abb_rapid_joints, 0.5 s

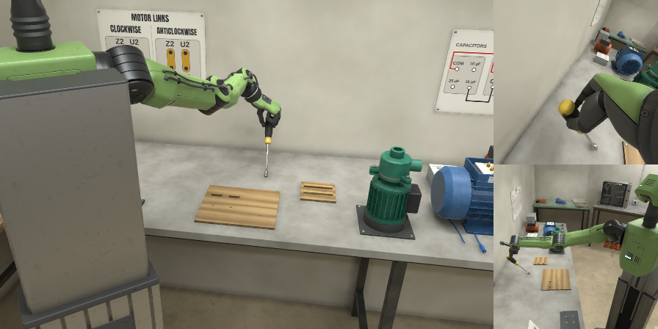R joints 42 53 32 -72 95, 413 -771 154, 21 -15 -97, -59 -81 0, 14, tips 15 25 124, 15 63 125, 6 45 63, -10 43 56. Torso joints 788. Base. Camera -865 62 767, 77 -44 -46, -49 -87 2
MoveAbsJ [41.6,53.3,31.9,-72.4,94.5], vmax, fine, tool0;
g_MoveTo 13.7;
Set_thumb [15.1,25.4,124.2];
Set_index [15.2,63.1,125.3];
Set_middle [6.4,45.2,62.7];
Set_ring [-10.0,43.0,55.8];
Set_torso [788.4];
Set_base [0.0,0.0,0.0];

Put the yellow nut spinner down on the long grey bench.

MoveAbsJ [39.2,52.4,31.0,-64.0,99.6], vmax, fine, tool0;
g_MoveTo 0.0;
Set_thumb [16.1,37.5,121.1];
Set_index [17.1,51.0,121.3];
Set_middle [6.4,45.0,62.2];
